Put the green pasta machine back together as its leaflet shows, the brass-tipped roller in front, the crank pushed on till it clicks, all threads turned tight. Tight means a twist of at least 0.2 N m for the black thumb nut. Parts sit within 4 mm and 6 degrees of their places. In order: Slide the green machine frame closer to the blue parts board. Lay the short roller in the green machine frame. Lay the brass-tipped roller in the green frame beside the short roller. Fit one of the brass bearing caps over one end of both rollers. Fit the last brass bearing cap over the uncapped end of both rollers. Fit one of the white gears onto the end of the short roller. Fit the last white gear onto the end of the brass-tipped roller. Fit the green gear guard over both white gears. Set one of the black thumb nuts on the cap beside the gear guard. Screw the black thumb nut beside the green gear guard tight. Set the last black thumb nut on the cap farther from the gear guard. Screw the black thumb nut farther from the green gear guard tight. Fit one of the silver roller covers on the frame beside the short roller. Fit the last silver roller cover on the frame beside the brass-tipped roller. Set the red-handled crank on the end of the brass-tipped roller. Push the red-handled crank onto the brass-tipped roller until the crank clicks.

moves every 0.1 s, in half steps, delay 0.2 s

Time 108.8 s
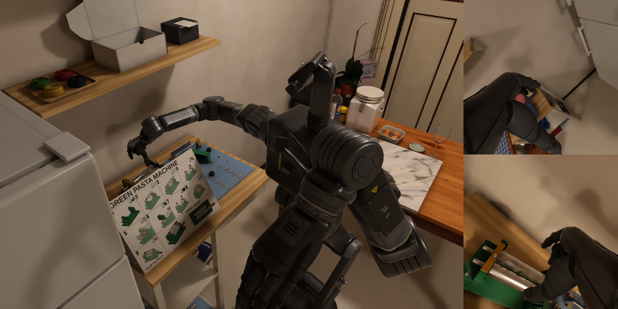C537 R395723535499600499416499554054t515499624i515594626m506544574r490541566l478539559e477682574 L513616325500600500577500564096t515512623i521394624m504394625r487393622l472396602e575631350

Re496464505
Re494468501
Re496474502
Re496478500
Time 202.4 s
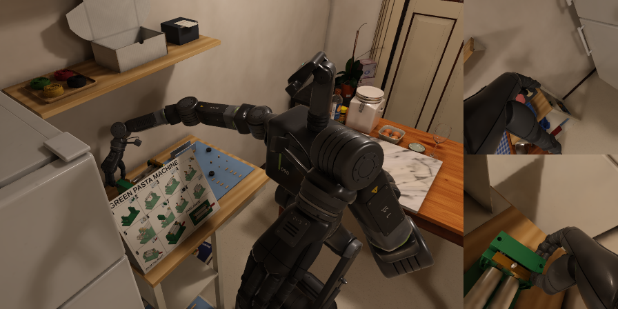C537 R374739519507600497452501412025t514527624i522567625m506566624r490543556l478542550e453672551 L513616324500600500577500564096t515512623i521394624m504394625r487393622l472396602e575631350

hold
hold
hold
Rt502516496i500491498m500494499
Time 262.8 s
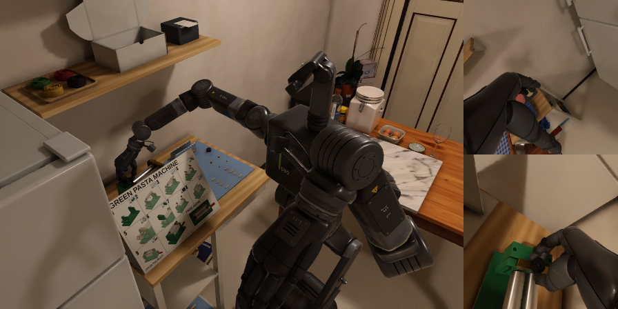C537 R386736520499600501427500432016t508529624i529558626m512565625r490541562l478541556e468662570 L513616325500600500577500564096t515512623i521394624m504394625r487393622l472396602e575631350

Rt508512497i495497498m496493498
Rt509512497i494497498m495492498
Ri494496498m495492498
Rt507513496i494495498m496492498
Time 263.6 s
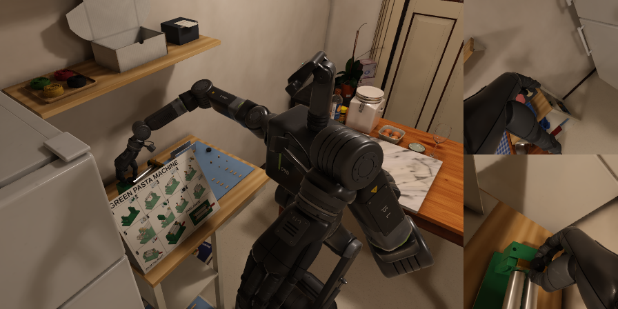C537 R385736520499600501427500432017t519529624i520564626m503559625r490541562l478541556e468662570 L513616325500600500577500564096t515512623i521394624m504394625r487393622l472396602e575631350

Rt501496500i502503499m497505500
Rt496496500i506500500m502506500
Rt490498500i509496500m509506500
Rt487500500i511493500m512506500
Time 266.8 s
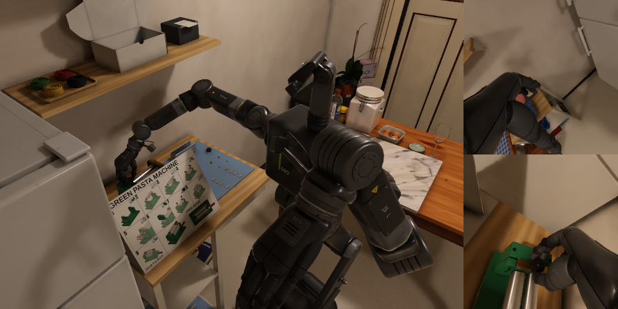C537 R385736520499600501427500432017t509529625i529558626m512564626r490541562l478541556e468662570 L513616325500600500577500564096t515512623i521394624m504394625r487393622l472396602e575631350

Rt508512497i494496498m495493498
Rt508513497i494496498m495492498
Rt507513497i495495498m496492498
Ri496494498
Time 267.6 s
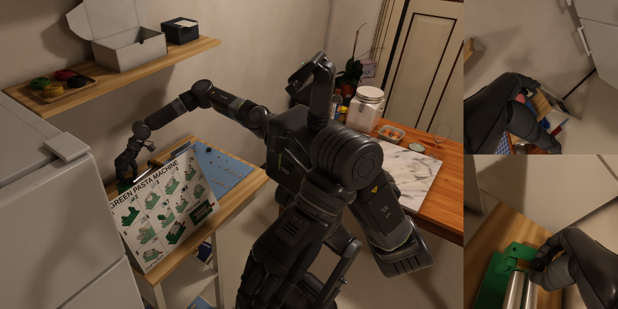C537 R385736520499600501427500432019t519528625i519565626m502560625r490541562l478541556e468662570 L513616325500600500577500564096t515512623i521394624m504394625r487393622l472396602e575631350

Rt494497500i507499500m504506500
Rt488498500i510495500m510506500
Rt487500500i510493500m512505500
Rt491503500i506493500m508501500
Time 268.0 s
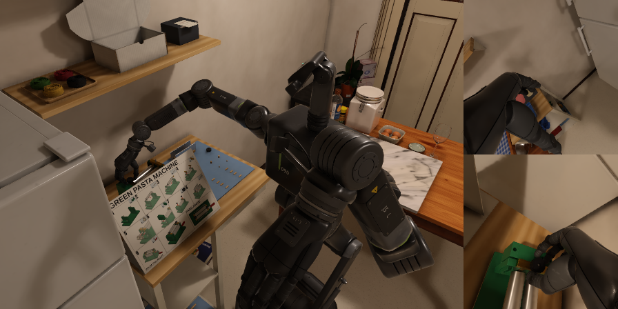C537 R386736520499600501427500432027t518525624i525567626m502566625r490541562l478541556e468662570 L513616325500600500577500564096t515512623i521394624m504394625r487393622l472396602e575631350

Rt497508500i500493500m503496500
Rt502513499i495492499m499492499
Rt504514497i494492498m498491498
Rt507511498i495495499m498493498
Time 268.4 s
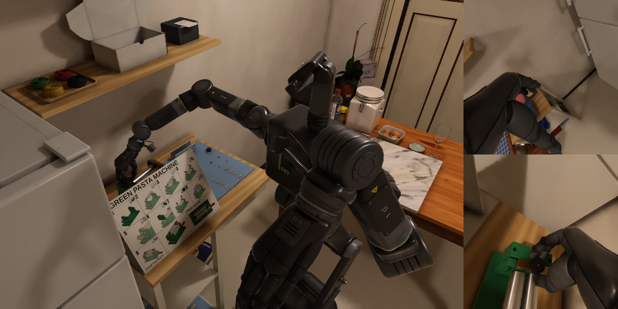C537 R386736520499600501427500432019t508528624i531558626m512567625r490541562l478541556e468662570 L513616325500600500577500564096t515512623i521394624m504394625r487393622l472396602e575631350

Ri496496499
Rt508511498i496496498m498493498
Rt508511497i495496498m497493498
Rt509512497i494497498m495492498
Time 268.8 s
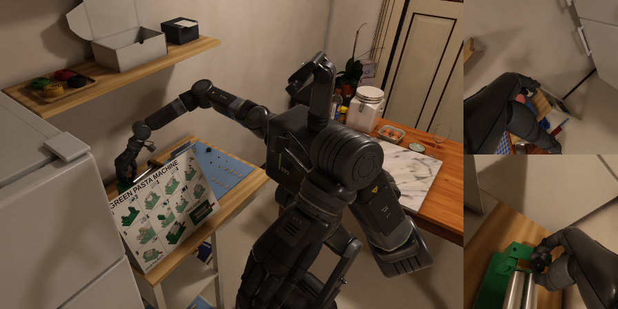C537 R386736520499600501427500432017t509529625i528559627m511564625r490541562l478541556e468662570 L513616325500600500577500564096t515512623i521394624m504394625r487393622l472396602e575631350

Ri494496498m495492498
Rt507513497i494495498m496492498
Rt506513496i495495498m497492498
hold
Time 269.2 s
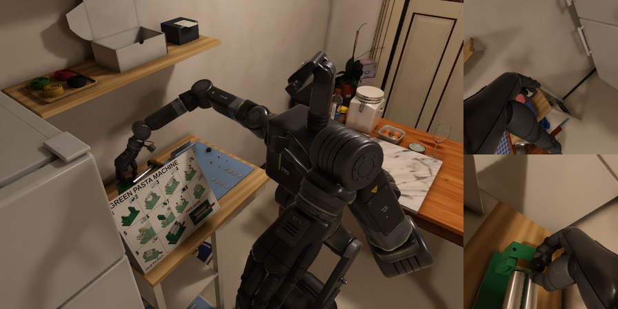C537 R385736520499600501427500432018t516529625i523563627m506561625r490541562l478541556e468662570 L513616325500600500577500564096t515512623i521394624m504394625r487393622l472396602e575631350

Rt504500499i499501499m497501500
Rt503496500i501504500m496504500
Ri502503500m497505500
Rt497496500i505501500m501506500
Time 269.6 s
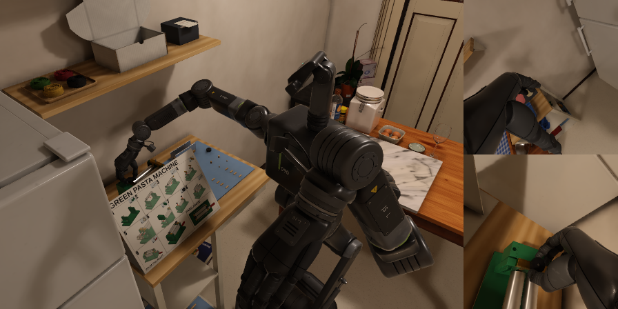C537 R385736520499600501427500432019t520528624i519566626m502560625r490541562l478541556e468662570 L513616325500600500577500564096t515512623i521394624m504394625r487393622l472396602e575631350

Rt491497500i509497500m507506500
Rt487499500i510493500m511505500
Rt489502500i508492500m510503500
Rt495506499i502493499m506499499
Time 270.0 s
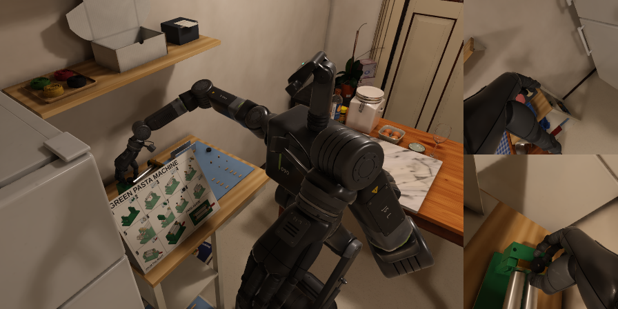C537 R386736520499600501427500432028t516524625i527566626m504567625r490541562l478541556e468662570 L513616324500600500577500564096t515512623i521394624m504394625r487393622l472396602e575631350

Rt501511499i497493499m501494499
Rt504514498i494492498m499491499
Rt506512498i495495499m498492499
R502498499t507511498
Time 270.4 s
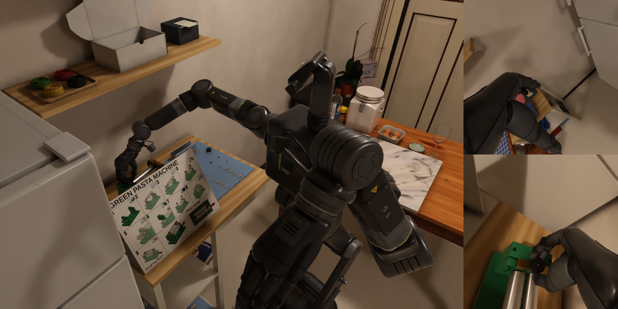C537 R386736520499600501427500432017t508529624i530558626m512565625r490541562l478541556e468662570 L513616325500600500577500564096t515512623i521394624m504394625r487393622l472396602e575631350

Ri496496499m498493498
Rt508511497i496496498m497493498
Rt508512497i495496498m496493498
Rt508512497i494496498m495492498
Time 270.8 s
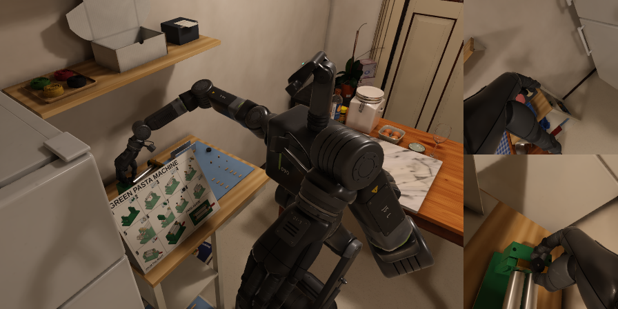C537 R385736520499600501427500432017t510529625i528559627m511564625r490541562l478541556e468662570 L513616325500600500577500564096t515512623i521394624m504394625r487393622l472396602e575631350

Rt508513497i494496498m495492498
Ri494495498m496492498
Rt505513496
Rt504501499i498500499m498500500
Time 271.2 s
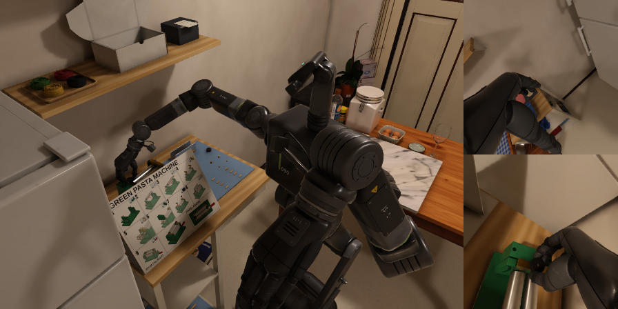C537 R385736520499600501427500432018t517529625i522564627m505561625r490541562l478541556e468662570 L513616325500600500577500564096t515512623i521394624m504394625r487393622l472396602e575631350

Rt503497499i500503499m496503500
Rt503496500i501504500m496504501
Rt500497500i504502500m499505500
Rt493497500i508498500m505506500
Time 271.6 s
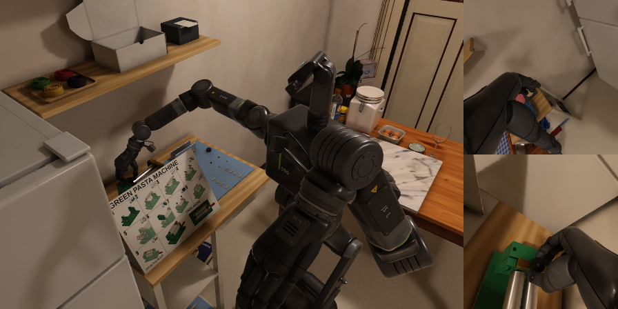C537 R385736520499600501427500432021t521527624i519567626m501561625r490541562l478541556e468662570 L513616325500600500577500564096t515512623i521394624m504394625r487393622l472396602e575631350

Rt488499500i510494500m510506500
Rt487500500i509492500m512504500
Rt492503500i504493500m508500500
Rt498508499i499493499m503496499
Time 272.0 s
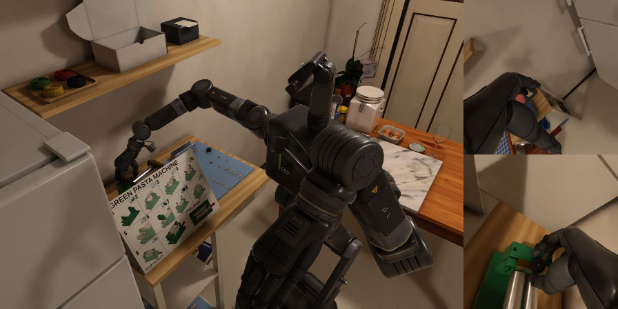C537 R386736520499600501427500432027t513524624i529564626m507568625r490541562l478541556e468662570 L513616325500600500577500564096t515512623i521394624m504394625r487393622l472396602e575631350

Rt503513498i495493498m499492498
Rt504514498i495493499m498491499
Rt507511499i496495499m498493499
Rt507511498i496496498m498493498
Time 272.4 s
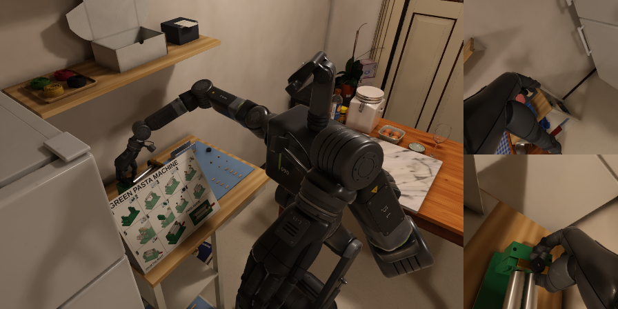C537 R386736520499600501427500432017t508529624i530558626m512565625r490541562l478541556e468662570 L513616325500600500577500564096t515512623i521394624m504394625r487393622l472396602e575631350

Rt508511497i495497498m497493497
Rt508511497i495497498m496493498
Rt509512497i494496498m495492498
Rt508512497i494496498m495492498
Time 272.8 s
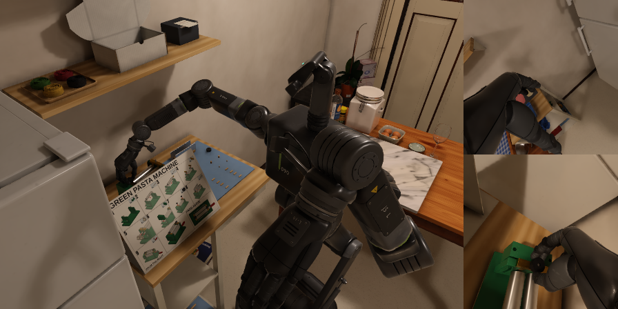C537 R385736520499600501427500432018t511529625i527560626m510564625r490541562l478541556e468662570 L513616325500600500577500564096t515512623i521394624m504394625r487393622l472396602e575631350

Rt507513497i494495498m496492498
Rm497492498
Rt504513496i497494498
Rt501508498i499496499m499497499
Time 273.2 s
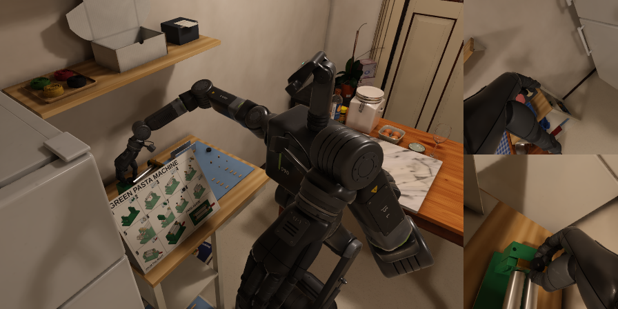C537 R385736520499600501427500432018t518529625i520564626m504560625r490541562l478541556e468662570 L513616325500600500577500564096t515512623i521394624m504394625r487393622l472396602e575631350

Rt502500499i500501499m497502500
Rt503496500i501504500m496505501
Rt502496500i502503500m498505500
Rt499497500i504501500m501504500
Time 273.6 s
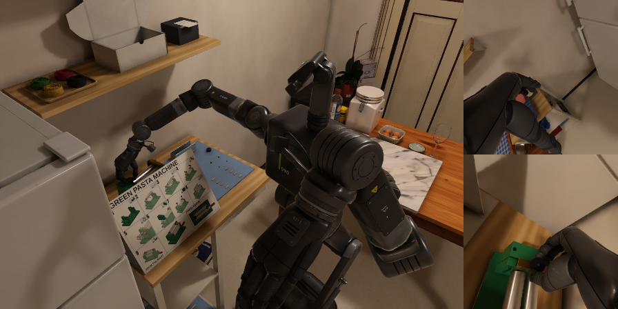C537 R386736520499600501427500432019t520528624i519566626m501560625r490541562l478541556e468662570 L513616325500600500577500564096t515512623i521394624m504394625r487393622l472396602e575631350

Rt496497500i505499500m504504500
Rt494498500i505498500m505503500
Rt501500500i499500500m499500500
Rt499500500i499502499m501502500r500499502l500500501
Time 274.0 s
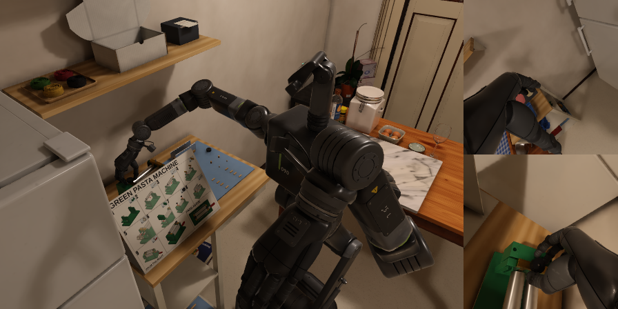C537 R386736520499600501427500432027t519524624i524568626m502566625r490541562l478541556e468662570 L513616325500600500577500564096t515512623i521394624m504394625r487393622l472396602e575631350

Rt497500500i499503499m503504500r500498503l501499503
Rr500499503
Rt498506500i500496500m503495500r500500502l501499503
Ri500496500m501495500
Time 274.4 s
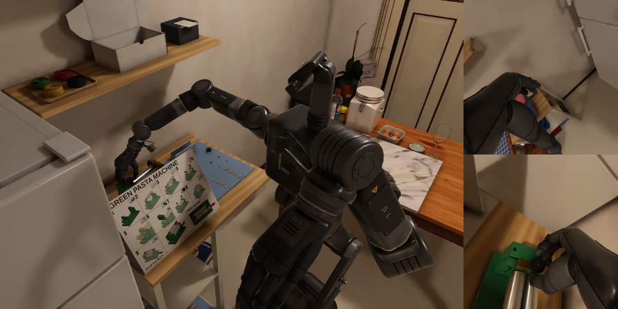C537 R385736520499600501427500432030t516524625i523569625m505569625r490540565l478540558e468662570 L513616325500600500577500564096t515512623i521394624m504394625r487393622l472396602e575631350

Rt500506500i500496500m500495500
Rt500500499i500496500m500495500
Ri500496500m500499499
Ri500495500m500500499
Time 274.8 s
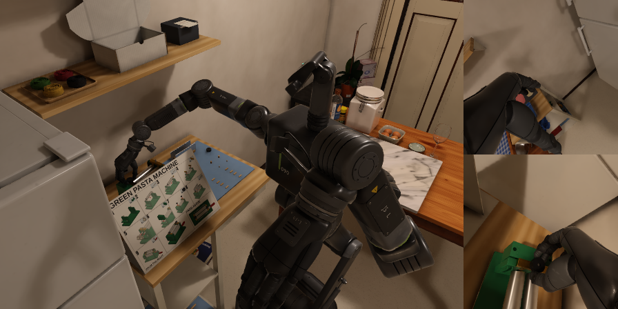C537 R386736520499600501427500432022t515528625i524565625m506565626r490540566l479539560e468662570 L513616325500600500577500564096t515512623i521394624m504394625r487393622l472396602e575631350

Rt500506499i500500499m500497499l500500499
Rt501511498i499499499m500495499r500500497l500500497
Rt501508499i500500499m500496499
Ri500498500r500500497l501500497
Rm499496498r500500497l501500498
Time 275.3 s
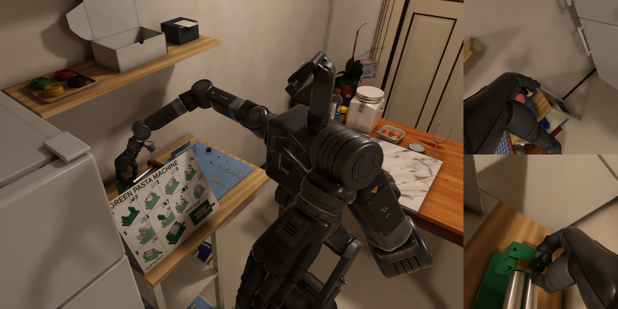C537 R386736520499600501427500432020t515529624i523564625m507564626r490540564l479539558e468662570 L513616325500600500577500564096t515512623i521394624m504394625r487393622l472396602e575631350

Rt500507498i499497499r500500497l500500498
Rr500500497l500500498
hold
Rr500501498l500501498
hold
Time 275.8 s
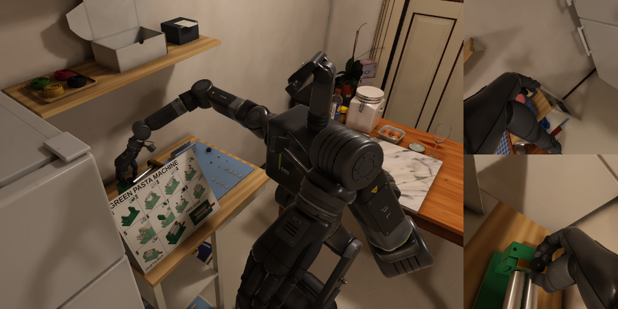C537 R386736520499600501427500432020t515529624i523564625m506564625r490540560l479539554e468662570 L513616325500600500577500564096t515512623i521394624m504394625r487393622l472396602e575631350

hold
Rr499501499l500501499
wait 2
Rt500505499i500498499m499498499r500499502l500499501
Rt500496500i502504500m498504500l500499502
Rt499495500i503504500r501499503l501499503
Rt497496500i504502500m502505500r500500503
Rt494499500i506498500m505504500l501500502
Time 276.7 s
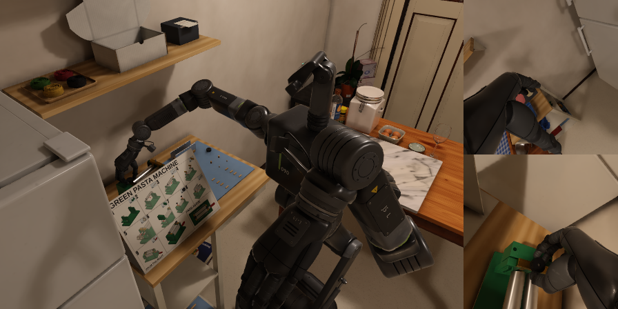C537 R386736520499600501427500432023t515527624i525565625m504565625r490540560l478540554e468662570 L513616325500600500577500564096t515512623i521394624m504394625r487393622l472396602e575631350

Rt492501500i506495500m507503500r500500502
Rt494503500i504495500m505501500l500500501
Rt499506500i499495500m503497500r500500501l500500501
Rt503511499i496493499m501493499r500500501
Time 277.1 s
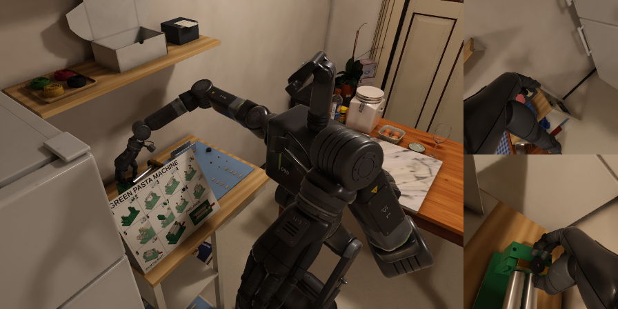C537 R385736520499600501427500432027t508525624i532564625m510570625r490540563l479540556e468662570 L513616325500600500577500564096t515512623i521394624m504394625r487393622l472396602e575631350

Rt505514498i494492499m499491499
Rt507511498i496495499m498492498r500500501l500500501
Rt507510498i496496499
Rt508510497i496497498m497494498
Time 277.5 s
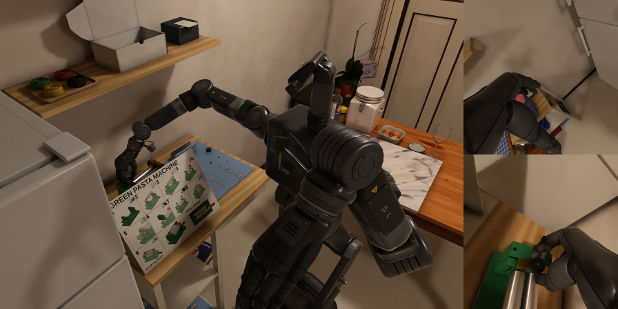C537 R386736520499600501427500432016t508530624i529559625m512565625r490540564l479540557e468662570 L513616325500600500577500564096t515512623i521394624m504394625r487393622l472396602e575631350

Rt508510497i495497498m496494498
Rt509511497i495497498m495493498
Rt508512497i495497498m496493498
Rt508512496i495496498m496493498
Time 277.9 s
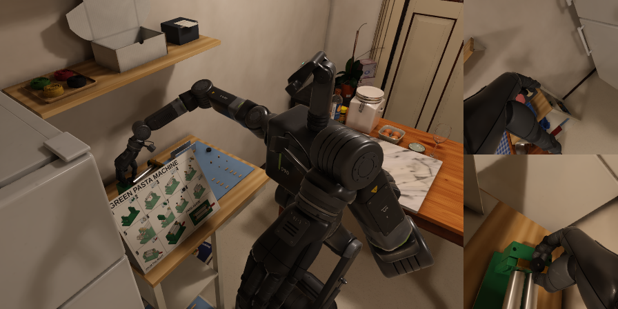C537 R385736520499600501427500432018t512529624i525562625m508563625r490540564l478540558e468662570 L513616325500600500577500564096t515512623i521394624m504394625r487393622l472396602e575631350

Ri495496498m497493498r500500501
Rt505513496m498493498
Rt503500500i498501500m497500501
Rt503496500i500504500m496504501
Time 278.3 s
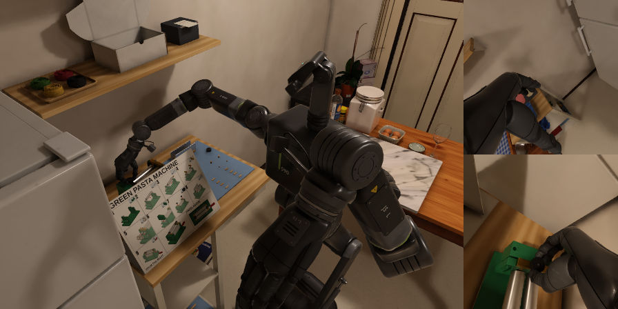C537 R385736520499600501427500432017t518530624i519565625m503560624r490540565l478540558e468662570 L513616325500600500577500564096t515512623i521394624m504394625r487393622l472396602e575631350

Rt503496500i501505500
Rt499496500i504502500m500506500
Rt492497500i509498500m506506500
Rt487499500i511494500m510507500
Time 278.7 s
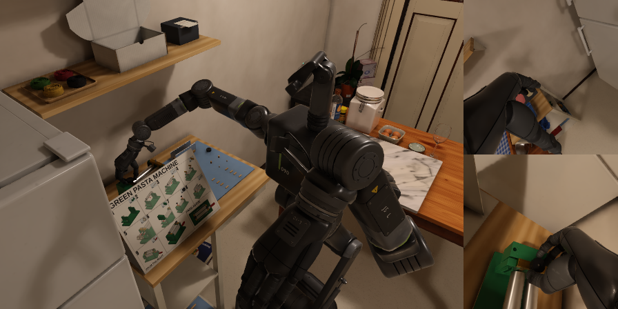C537 R386736520499600501427500432025t522526624i519569625m499563625r490540565l478540558e468662570 L513616325500600500577500564096t515512623i521394624m504394625r487393622l472396602e575631350

Rt487501500i510493500m511505500
Rt493505500i504494500m507500500
Rt500510499i498493499m503494499
Rt504514498i495492499m500491499
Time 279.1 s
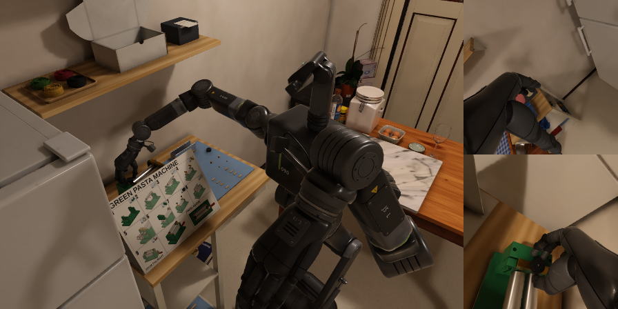C537 R385736520499600501427500432027t508525624i532563625m510570625r490540565l478540558e468662570 L513616325500600500577500564096t515512623i521394624m504394625r487393622l472396602e575631350

Rt507512498i495494499m499491498
Rm498494498
Rt507510498i496497498m497494498
Rt508511497i496497498m496494498
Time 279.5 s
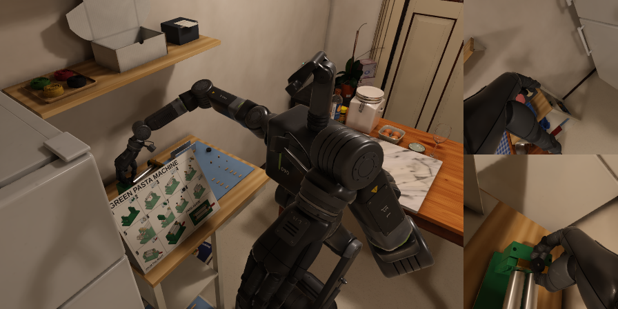C537 R386736520499600501427500432017t508530624i529559625m512565625r490540565l478540558e468662570 L513616325500600500577500564096t515512623i521394624m504394625r487393622l472396602e575631350

Rt508511497i495497498m496493498
Rt508511496i495497498m496493498
Rt508512496i494496498m496492498
Rt507512496i495496498m496492498
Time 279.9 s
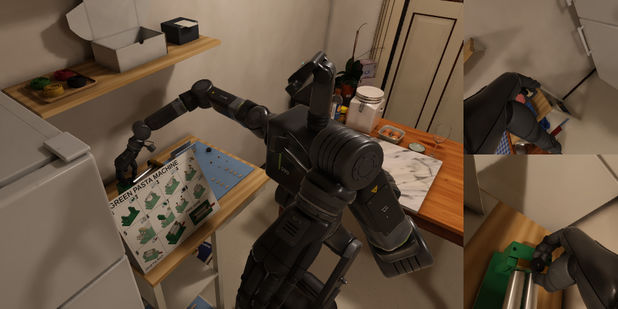C537 R385736520499600501427500432018t513529624i525562625m508563625r490540565l478540558e468662570 L513616325500600500577500564096t515512623i521394624m504394625r487393622l472396602e575631350

Rt506513497i496495499
Rt504501500i497501500m497499500
Rt504498500i499503500m496502501
Rt503496500i500505500m496504501
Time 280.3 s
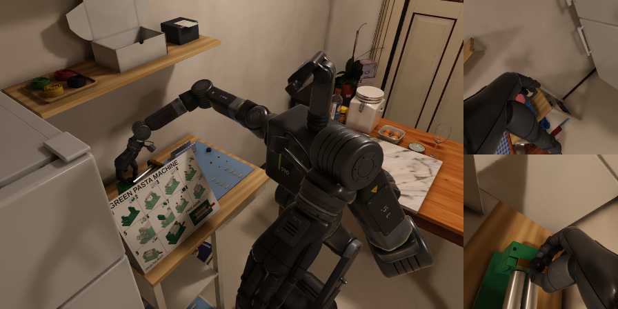C537 R385736520499600501427500432018t519529624i519565625m503559624r490540565l478540558e468662570 L513616325500600500577500564096t515512623i521394624m504394625r487393622l472396602e575631350

Rt501496500i503503500m498505500
Rt494497500i507500500m504506500
Rt488499500i511496500m509507500
Rt486501500i511493500m512506500
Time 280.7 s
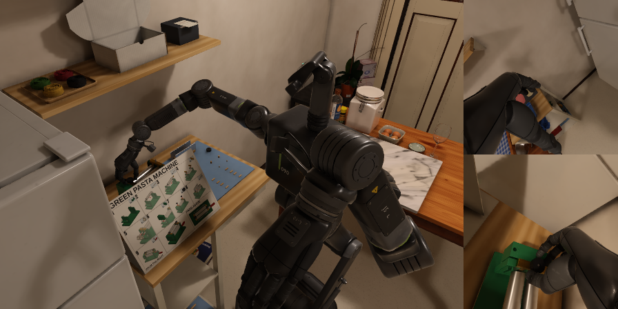C537 R386736520499600501427500432026t521525624i520569625m499564625r490540565l478540558e468662570 L513616324500600500577500564096t515512623i521394624m504394625r487393622l472396602e575631350

Rt491503500i506493500m509502500
Rt498507499i500493499m504497499
Rt503512498i496492498m500492498
Rt504514497i495493498m499491498
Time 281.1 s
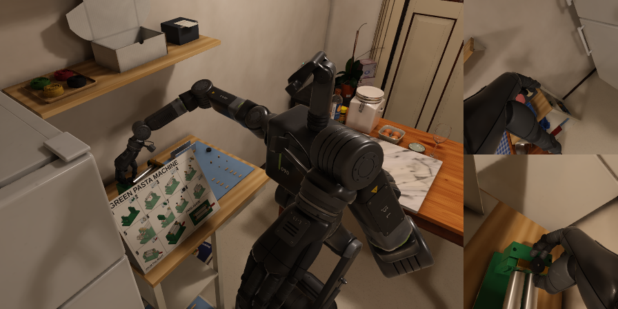C537 R385736520499600501427500432024t507526624i532562625m512570625r490540565l478540558e468662570 L513616325500600500577500564096t515512623i521394624m504394625r487393622l472396602e575631350

Rt507511498i496496499m499493499
Rm498494499
Rt508510498i496497499m497494499
Rt508511497i495497498m496494498
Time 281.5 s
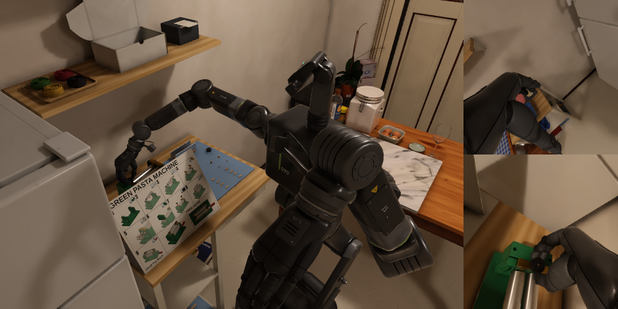C537 R386736520499600501427500432017t508530624i528559625m512564625r490540565l478540558e468662570 L513616325500600500577500564096t515512623i521394624m504394625r487393622l472396602e575631350

Rt509511497i494497498m495493498
Ri494497498m495493498
Rt508512497i495496499m496492499
Rt507513497i496496499
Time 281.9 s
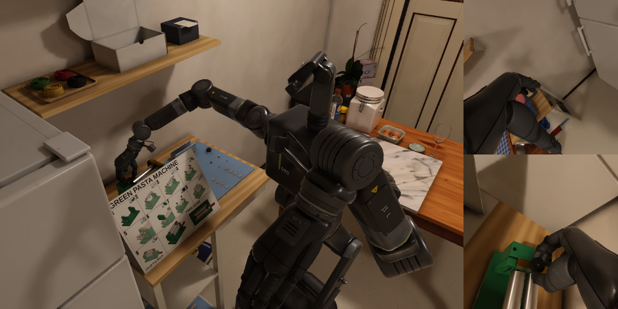C537 R386736520499600501427500432018t514529624i523563625m507563625r490540565l478540558e468662570 L513616325500600500577500564096t515512623i521394624m504394625r487393622l472396602e575631350

Ri497495498m498493498
Rt505499500i498502500m497501500
Rt505496500i500505500m496503500
Rt504496499i502505500m497504500
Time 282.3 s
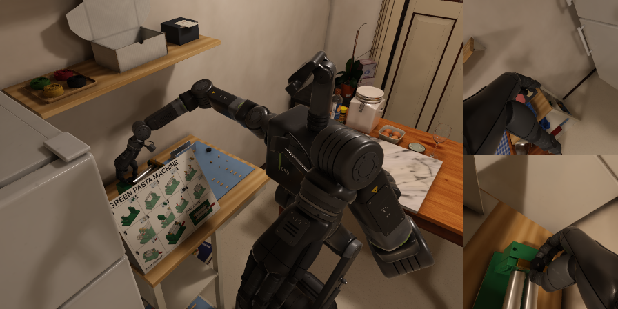C537 R386736520499600501427500432018t518529625i518565625m502559625r490540565l478540558e468662570 L513616325500600500577500564096t515512623i521394624m504394625r487393622l472396602e575631350

Rt497497499i505502500m501506500
Rt490498500i509498500m507507500
Rt486500500i511494500m511507500
Rt489502500i509493500m510503500
